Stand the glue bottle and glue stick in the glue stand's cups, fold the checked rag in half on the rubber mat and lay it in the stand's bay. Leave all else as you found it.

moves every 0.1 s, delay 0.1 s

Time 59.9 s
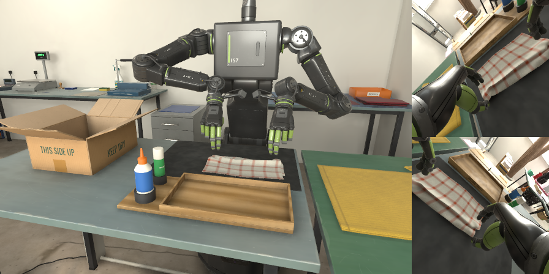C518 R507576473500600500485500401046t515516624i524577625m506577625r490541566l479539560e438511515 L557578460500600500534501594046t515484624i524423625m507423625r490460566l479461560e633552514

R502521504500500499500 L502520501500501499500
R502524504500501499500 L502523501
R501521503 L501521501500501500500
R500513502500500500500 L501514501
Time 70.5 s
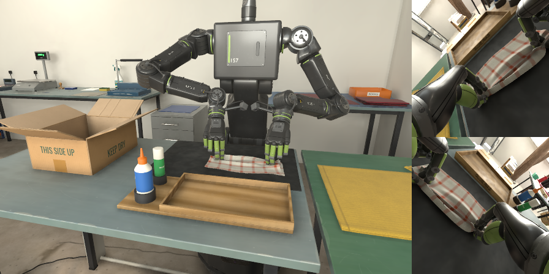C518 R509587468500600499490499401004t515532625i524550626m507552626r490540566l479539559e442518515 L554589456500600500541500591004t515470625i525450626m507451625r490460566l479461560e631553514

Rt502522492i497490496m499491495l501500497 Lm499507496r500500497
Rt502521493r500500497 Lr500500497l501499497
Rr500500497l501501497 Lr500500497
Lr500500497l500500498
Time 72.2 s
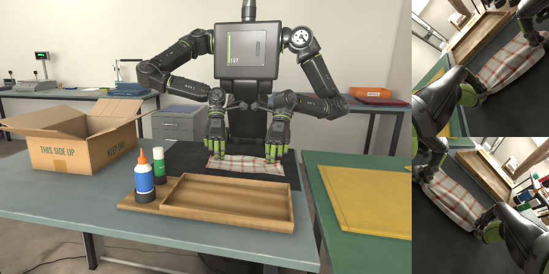C518 R509587469500600500490500401002t515535625i525551626m506552626r490542556l478542551e441518516 L554588456500600500541500591000t515467625i524452625m506451624r490457556l478458551e631553514

R499494500 L501493500m500505498
R499488498 L500488498
R499483497 L499483497i498507497
R499482496 L498482497
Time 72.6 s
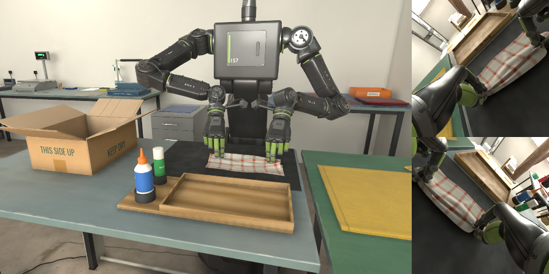C518 R509584468500600500490500401002t515534625i525550626m506552626r490542556l478542551e441516515 L554586456500600500541500591000t515466625i524452625m506451625r490457556l478458551e631552513

R499484496 L498484498500499499500m499506497
L499490499
R500496500
hold
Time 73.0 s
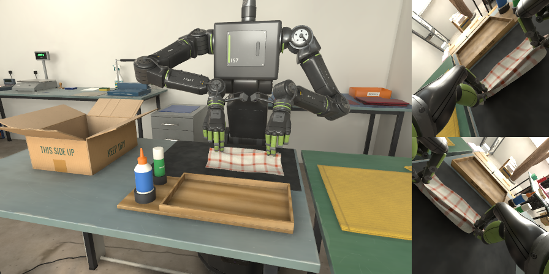C518 R509578466500600500490500401002t515534625i525550626m506552626r490542556l478542551e440513515 L553580454501600500540500592000t515467625i524453625m505451625r490457556l478458551e629552510

Lm500506497
hold
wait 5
R497490495 L498489495
R495479487e496484496 L495479488
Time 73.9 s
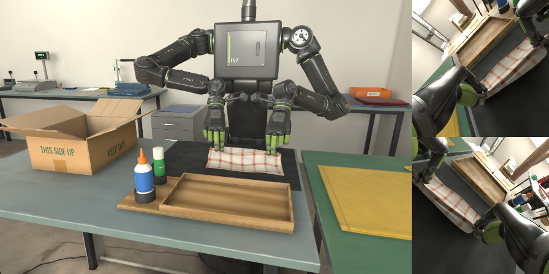C518 R509578466500600500490500401002t515534625i525549626m506552626r490542556l478542551e440513514 L553580454501600500540499592000t515467625i524453625m506451625r490457556l478458551e629552510

R492471481501500499500e496477494 L493470482499500501500
R491467477 L492466478
R490466474500500500500 L491465475
R489467471 L490467473500501500500
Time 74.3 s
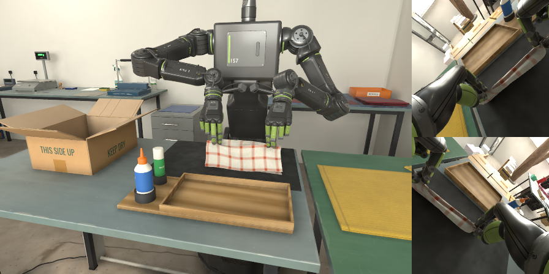C518 R506567459500600501490501401002t515534625i525549625m506552626r490542556l478542551e438505513 L551569447500600500540500592000t515467625i524453625m506451625r490457556l478458551e624550501

R488473466 L489472468499501500500
R488480462499500500500e504486493 L488478463
R487488459498500500500e508490491 L487486458498500501500
R486493456497500501500e511496490 L487493456
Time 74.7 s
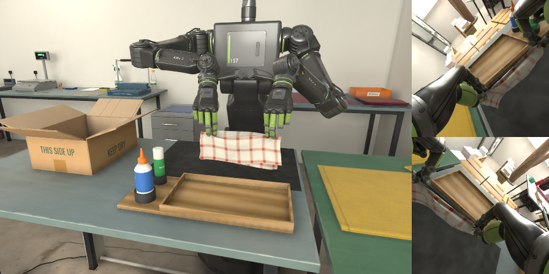C518 R500555442500600500490500400002t515534625i525549625m506552626r490542556l478542551e440497509 L545556430500600499541501591000t515467625i524453625m506451625r490457556l478458551e613542487

R487498455e514500489 L487498455497499501500
R487501455498500501500e517500487 L487500455
R487502455497499501500 L487500455497500501500
R486501455 L487500454497500501500
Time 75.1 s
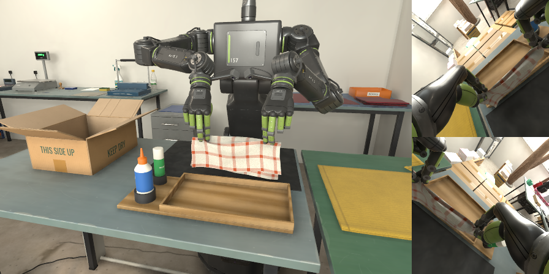C518 R495555424499600498490498400002t515534625i525549625m506552626r490542556l478542551e445497505 L540556413499600497540503591000t515467625i524453625m506451625r490457556l478458551e606537481

R486501455497500500500 L487500454497500501500
R487501456 L487500456497500501500
R488502459497500501500 L489500459497499501500
R490502463 L490500462497499500500
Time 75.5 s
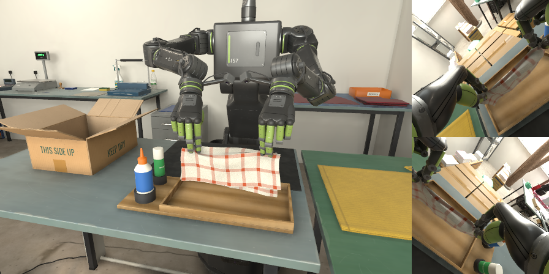C518 R489555404499600496491495401002t515534625i525549625m506552626r490542556l478542551e456498498 L534556393498600495541505591000t515467625i524453625m506451625r490457556l478458551e594528473

R492506472496500501500 L492505471496500500500
R495514485495500502500 L495513484494500501500
R498520497494500502500 L499520495494499502500
R501523504494500502500 L501522503494499502500
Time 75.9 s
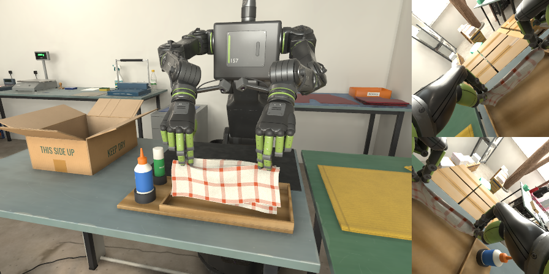C518 R485558391498600491491491401002t515534625i525549625m506552626r490542556l478542551e469501494 L530559380497600490540510591000t515467625i524453625m506451625r490457556l478458551e584519470

R502520510493500502500e489510506 L503520509493500502500
R504518516492500502500e480508509 L504518515491500502500
R505515520491500502500 L505515519490500502500
R506514523491500502500 L506514522490500502500
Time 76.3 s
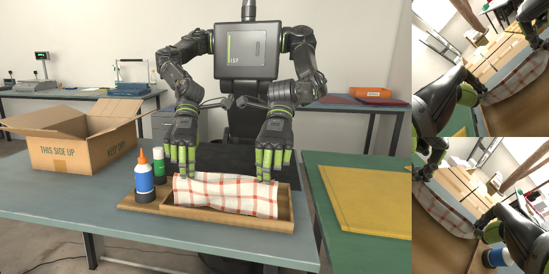C518 R486567393495598481492481402002t515534625i525549625m506552626r490542556l478542551e464505497 L531568382495598480539520590000t515467625i524453625m506451625r490457556l478458551e589529475

R506512524491500502500 L506513522491500502500e521525520
R505513523491500502500 L506514522492500502500
R505515520493500501500 L505515521493500502500
R505516519495500501500 L505516519495500502500
